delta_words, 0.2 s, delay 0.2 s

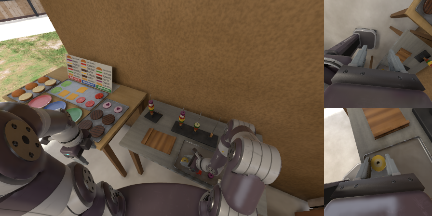R 148 844 322, -56 72 42, 59 -1 81, 42. L -308 526 226, 0 100 0, 10 0 99, 60. Base. Camera 908, 0 73 68, 100 0 0

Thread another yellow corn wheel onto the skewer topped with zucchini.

R right 34 up 70 away 41 cw 7 tipleft 1 close 6 L right 0 B500500500
